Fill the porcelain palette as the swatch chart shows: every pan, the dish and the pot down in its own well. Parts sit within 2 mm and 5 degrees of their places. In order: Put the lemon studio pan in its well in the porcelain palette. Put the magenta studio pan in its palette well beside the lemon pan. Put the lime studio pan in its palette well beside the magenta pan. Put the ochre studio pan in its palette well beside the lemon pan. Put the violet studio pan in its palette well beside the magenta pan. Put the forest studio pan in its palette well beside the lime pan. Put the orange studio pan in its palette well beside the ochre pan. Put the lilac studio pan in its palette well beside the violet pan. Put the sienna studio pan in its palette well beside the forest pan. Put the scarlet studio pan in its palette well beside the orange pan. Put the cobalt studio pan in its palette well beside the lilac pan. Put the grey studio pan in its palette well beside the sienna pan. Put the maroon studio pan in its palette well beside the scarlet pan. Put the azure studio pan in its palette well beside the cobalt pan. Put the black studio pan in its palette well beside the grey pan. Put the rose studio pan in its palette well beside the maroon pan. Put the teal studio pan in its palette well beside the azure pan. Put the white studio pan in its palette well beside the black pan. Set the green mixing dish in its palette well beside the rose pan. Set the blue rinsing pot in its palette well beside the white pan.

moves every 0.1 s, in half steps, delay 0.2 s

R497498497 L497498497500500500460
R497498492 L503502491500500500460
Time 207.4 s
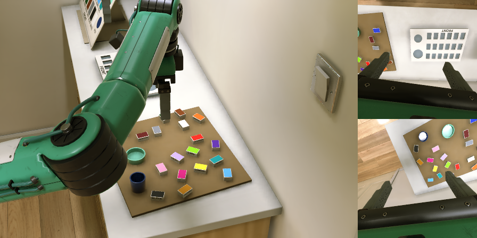C538 R492659478500600501487499599110e467619389 L448662590500600500488500599110e363629623

R491498483 L509508481500498500460e520502499
R486498468 L523520464500490500460
R481500455 L535532448500482500474e548490493
R478498447 L547542432501474499500e563478485
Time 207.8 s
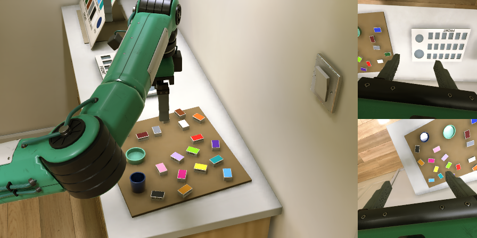C538 R491659476500600501487499599110e466619387 L450663588500600500486500599067e365629623

R475498444 L558552417501468499500
R474498443 L566558408500464500500
R474498443 L569562405499462499500e602476464
R474498443 L568564403499460499500e609490459
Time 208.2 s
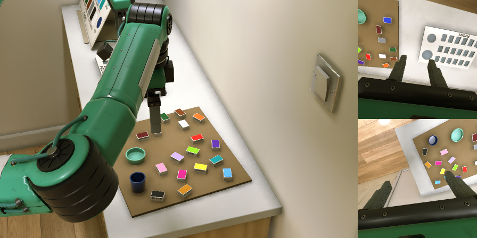C538 R487659465501600501487499599110e464620377 L461673574500600501467499594044e377625620

R474498443 L570564401499460499500e610488449
R474498440 L570564401500462497500e611486439
R474498440 L570562401500462497500e609490432
R472498442 L570564401500460497500e609496424
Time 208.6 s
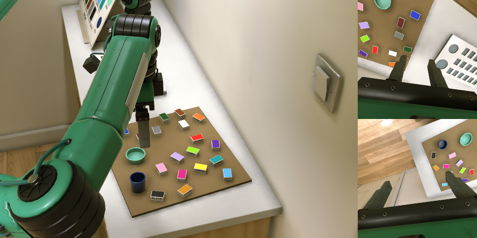C538 R482659454501600501487499599110e461621365 L475687554499600500442499582044e399621611

R474498443 L570564404500460497500
R474498443 L571564405500462497500
R475498444 L571562405499462499500
R474498446e470508450 L570564404499460499500e591528402
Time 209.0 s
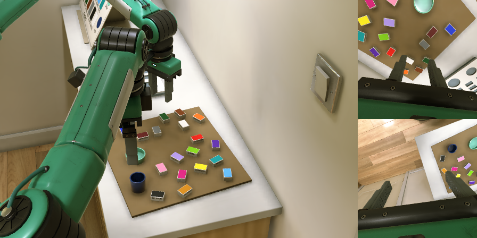C538 R477659442501600501487499599110e455622354 L490701533499600501422499562044e421620596

R475498444 L569564405500462497500
R474498443 L563558414500466497500
R472498444 L557554424501468499500
R474498449 L547548440500476497500
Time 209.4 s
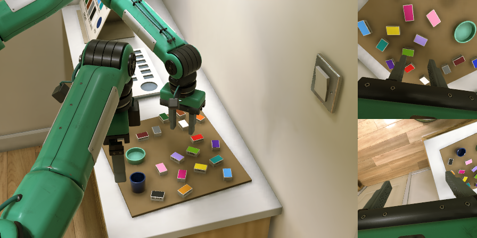C538 R472659430501600501487499599110e449624343 L504715513499600500408499539044e440625576

R475498450 L538542453500488497500e534536439
R479498458 L523532472500496497500e522526458
R482496470 L511526485e513518474
R488496483 L504516498e507514490
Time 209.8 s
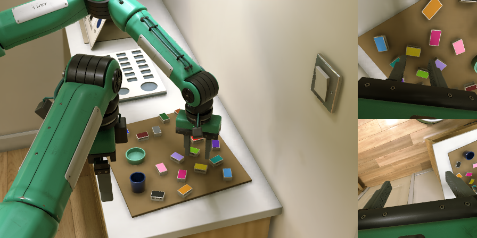C538 R467659418501600501487499599110e441628333 L514725501499600500403499526044e450634561

hold
hold
L499498501
hold
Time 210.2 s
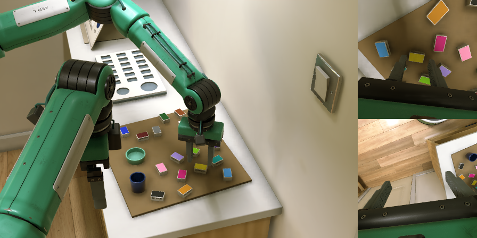C538 R466659415501600501487499599110e438629329 L515728500500600500403500525044e451636558

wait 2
R497496503 L496496502
hold
L497496503
R496498502 L497498503
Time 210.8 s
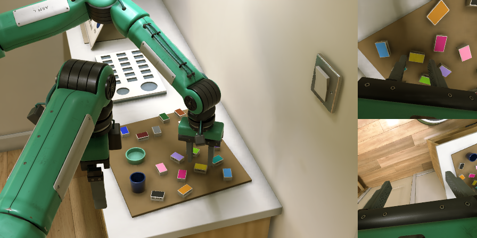C538 R466659415501600501487499599110e438629330 L515728500500600500403500526044e451636558

hold
L499500501
L500506503
L500514503
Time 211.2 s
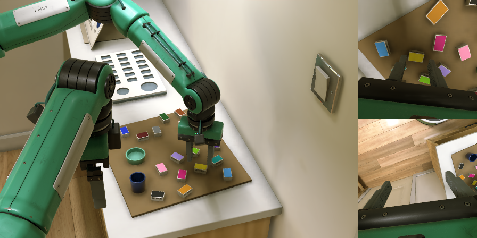C538 R466659415501600501487499599110e438629330 L515728500500600500403500526044e451636558

L500518503
L500518503
L500518503
L499518501
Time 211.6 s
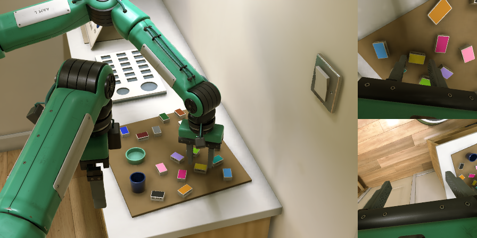C538 R466659415501600501487499599110e438629330 L515732500500600500403500525044e452638558

L497514500
L497508500500498500500
hold
L499498501
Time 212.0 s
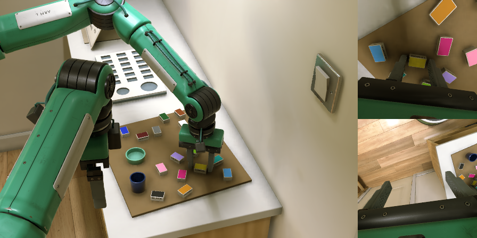C538 R466659415501600501487499599110e438629330 L515735500500600500403500525044e452640558

L499498501500500500481
hold
hold
hold
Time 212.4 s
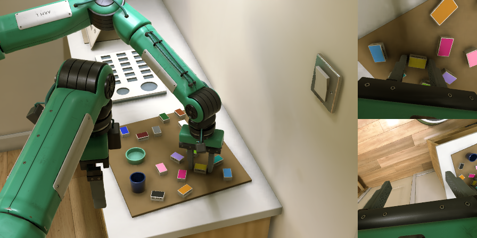C538 R466659415501600501487499599110e438629330 L515735500500600500403500525034e452640557

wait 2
L499482501
L496464504
L491448522e487470520
L482444543500498500500e477460536
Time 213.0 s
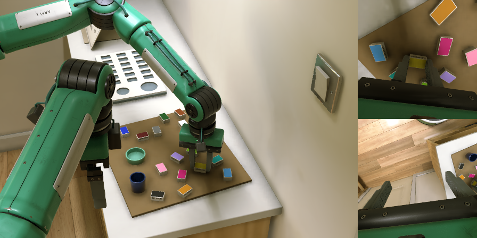C538 R466659415501600501487499599110e438629330 L515733500500600500403500525033e452640558

L472452578500494500500e464464565
L460468608500490500500e452474587
L455484628499486501500e443486597
L453492631499486501500e436508604
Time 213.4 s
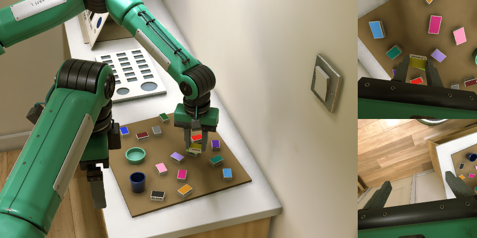C538 R466659415501600501487499599110e438629330 L511723512500600501402500522033e447632566

L453496631500486500500e433520602
L453500631501486501500e430516590
L453500631501486501500e424526588
L453498631501486501500e418528582
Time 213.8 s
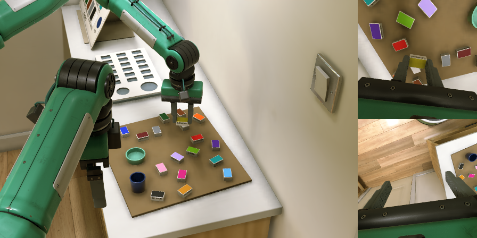C538 R466659415501600501487499599110e438629330 L502722539500600500401500512033e433632588

L451500632500484500500e419526572
L453498631500484500500e417516563
L453498628500486500500e423522554
L453498631501486501500e420534551
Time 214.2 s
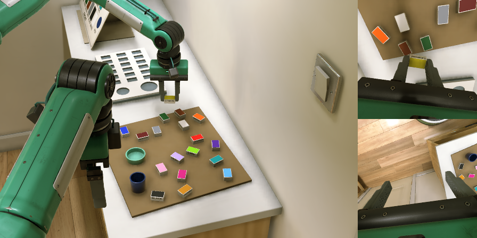C538 R466659416501600501487499599110e438629330 L491722570500600500400500500033e411637609

L453498631501486501500e425532542
L453500628501486501500e428522534
L453498631501486499500e433516528
L451498629501486499500e437516524
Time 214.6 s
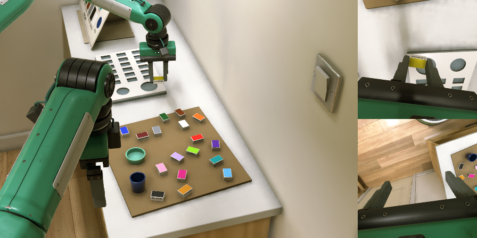C538 R466659416501600501487499599110e438629330 L483722594500600500400500491033e398642617

L453498628500486500500e445514518
L453498628501486501500e455514513
L454498626501486501500e464514510
L454500623501486501500e472512507
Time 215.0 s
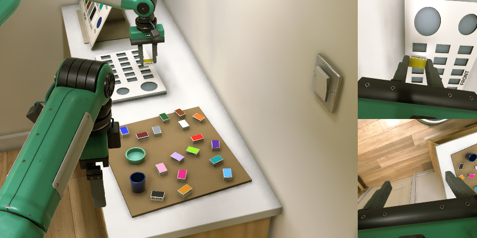C538 R465659416501600501487500599110e438629330 L474722621500600499402500481033e383645623

L459504612501488499500e485510505
L464508598501490499500e490508502
L472514578
L477520558501498501500
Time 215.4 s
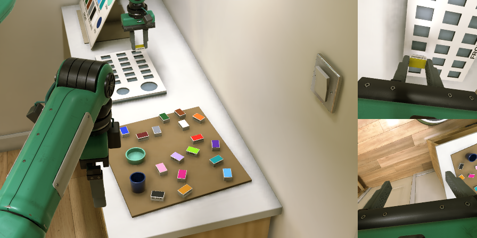C538 R465659416501600501487500599110e438629330 L465723646500600499404500472033e376648624

L487522532
L495520509
L499512499
L500502497501500499500
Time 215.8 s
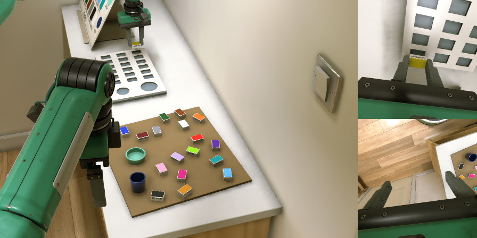C538 R466659416501600501487500599110e438629330 L461728657499600500404499470033e376650624

hold
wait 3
L498496496
hold
L498496496
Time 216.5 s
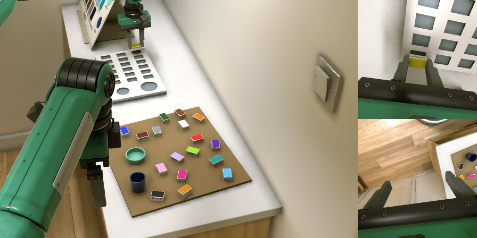C538 R466659416501600501487500599110e438629330 L462729657500600500404500470033e377650624

hold
hold
hold
L499504499
L498512496
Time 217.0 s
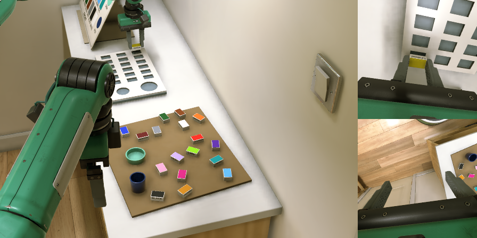C538 R466659416501600501487500599110e438629330 L462729656500600500404500470033e376650624

L498514496
L500510497
L499506499
L499506499
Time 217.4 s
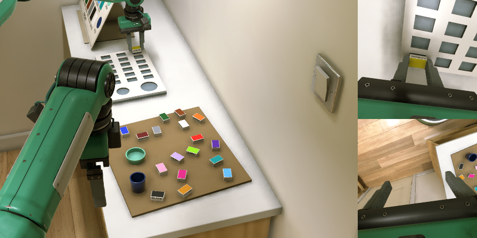C538 R466659416501600501487500599110e438629330 L462732656500600500405500470033e377651624

L499506499
L499506499
hold
hold
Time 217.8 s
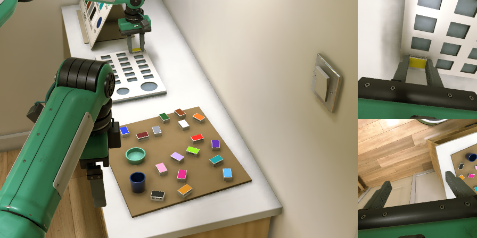C538 R466659416501600501487500599110e438629330 L462734656500600500405500470033e378651624

L499498499500500500510
L499498499500500500509
hold
hold
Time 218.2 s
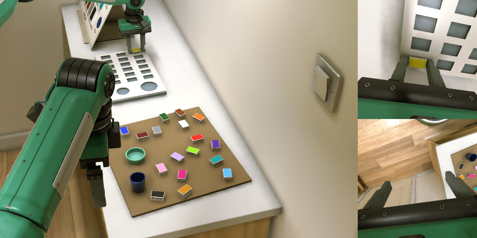C538 R466659416501600501487500599110e438629330 L462734656500600500405500470043e378651624

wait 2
L497482497
L498466493
L506454470501506499500
L513454441500514500500
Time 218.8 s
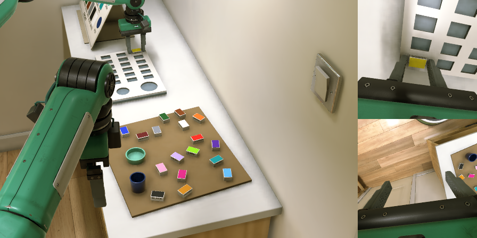C538 R466659416501600500487500599110e438629330 L462732656500600500405500470042e377651624

L522464409500528500500
L530478386500540500500
L532490371500548500500
L533494367500550500503
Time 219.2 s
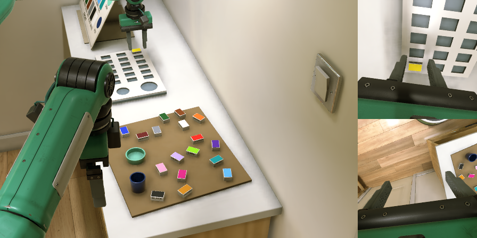C538 R465659416501600501487500599110e438629330 L464725645500600500402500481042e375650625

L532496366499550499500
L534496366499550499500e549488488
L533498364499550501500e559482484
L534498366499550501500e573482477
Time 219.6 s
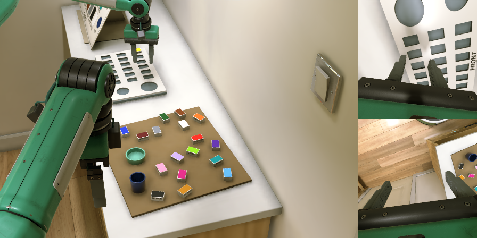C538 R466659416501600501487500599110e438629330 L471724618501600501401501516045e379649624

L533498364500550500500e573486475
L533496364499552499500e577490470
L532498366500550500500e583488463
L533498367500550500500e586488457
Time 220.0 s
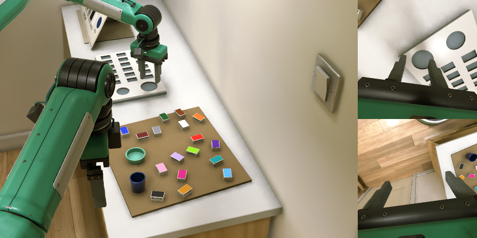C538 R466659416501600501487500599110e438629330 L478724590500600501414500550045e392645620

L534498366500550500500e590494450
L533498367499550499500e591498443
L533498367499550499500e590494436
L533496367499550499500e586494430
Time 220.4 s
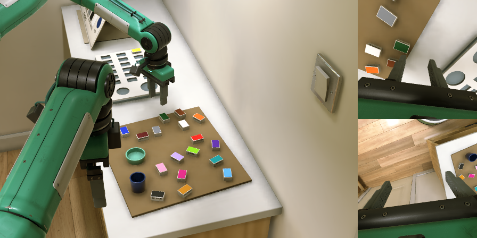C538 R466659416501600501487500599110e438629330 L486724558500600501442500581045e414643608

L533496367500550500500e586498422
L533496364500552500500e587502412
L532500369500550500500e580508411
L531500373499548499500e572514411
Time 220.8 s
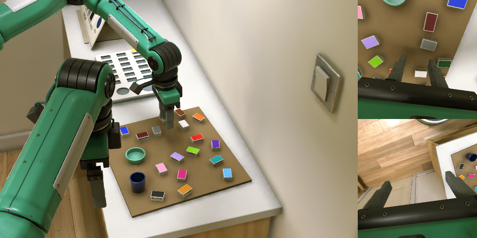C538 R466659415501600501487500599110e438629330 L493724530500600501475500597045e432642592

L528504384499544499500e562514413
L524508397499538499500e552514417
L519512417500522500500
L513516439
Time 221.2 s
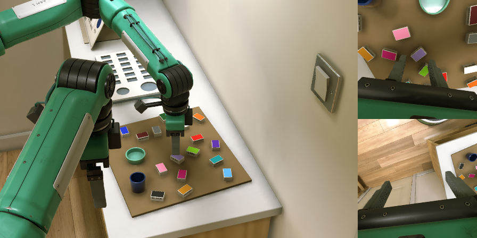C538 R466659415501600501487499599110e438629330 L499724507500600500505500600045e443644578

L506522464
L502520486499500499500
L500512500
R497498503
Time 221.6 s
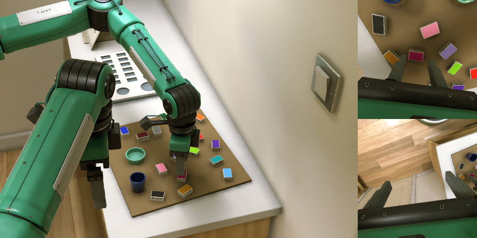C538 R466659415501600501487499599110e438629330 L502728493500600501515499599045e450647566

hold
hold
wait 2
L497500506
hold
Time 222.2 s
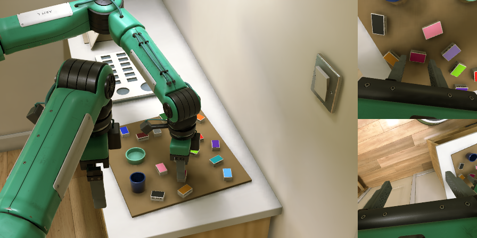C538 R466659415501600501487499599110e438629330 L503730493500600500515500599045e450648566

hold
hold
L497506500
L496512499
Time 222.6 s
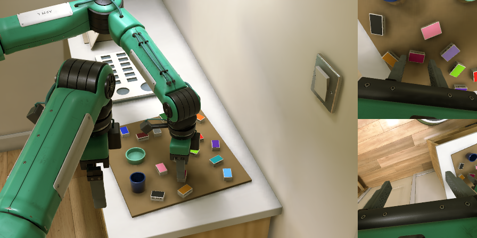C538 R466659415501600501487499599110e438629330 L503730494500600500515500599045e450648566

L496518499
L497518500
L497514500
L499508501
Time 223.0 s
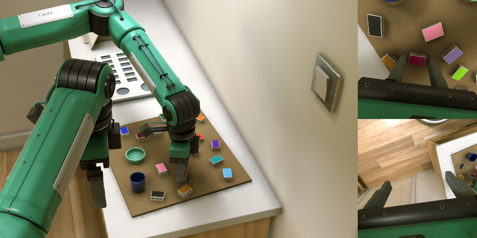C538 R466659415501600501487499599110e438629330 L502733493500600500515500599045e450649566

L499504501
hold
hold
L497498500499498499480
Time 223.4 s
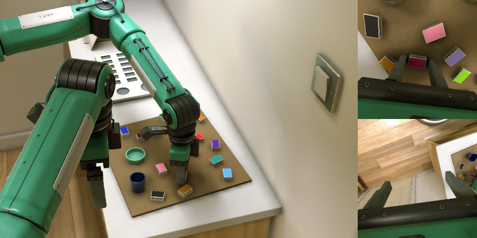C538 R466659415501600501487499599110e438629330 L502735493500600500515500599045e450651566

hold
L499498501500500500500
hold
hold
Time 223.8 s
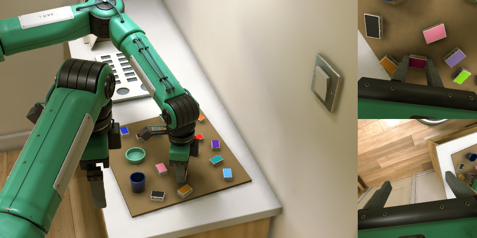C538 R466659415501600501487499599110e438629330 L502735493501600500515500599033e450651566

hold
L497482500e500484497
L496464504e497478503
L491448522500496500500e488474522
L483442547500490500500e476470543
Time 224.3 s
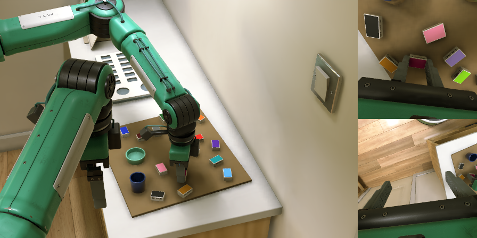C538 R466659415501600501487499599110e438629330 L502734493500600500515500599033e450650566

L471452582500476500500e459470571
L459468612500460500500e444476590
L453484628500452500500e430488602
L453494633499450501500e423492598
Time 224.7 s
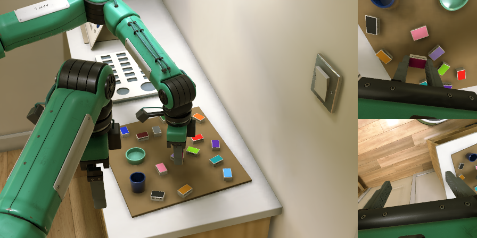C538 R466659415501600501487499599110e438629330 L499724502501600500506500600033e445643575

L453498633499450501500
L453498631501448501500
L451498632501448501500
L451498632500448500500e408506570
